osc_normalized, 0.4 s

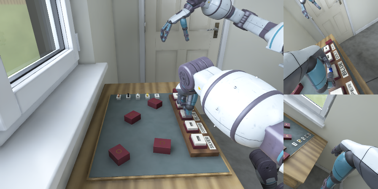R 589 -512 264, 0 0 -100, 100 0 0, 119, tips 21 -14 152, 30 130 154, 6 130 155. L 641 -22 51, 0 -6 -100, -3 100 -6, 8, tips 24 -37 134, 27 -75 136, 9 -55 79. Base. Camera 843 619 452, -4 -90 -44, -100 5 -1

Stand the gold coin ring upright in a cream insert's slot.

[0.000, 0.000, 0.000, 0.000, 0.000, 0.000, -1.00, 0.000, 0.000, 0.000, 0.000, 0.000, 0.000, 0.000, 0.000, 0.000, 0.011, -0.007, 0.045, 0.000, 0.000, 0.000, 0.65, 0.000, 0.038, -0.001, -0.008, -0.068, -0.006, 0.000, 0.000, 0.066, 0.000, 0.000, 0.000]
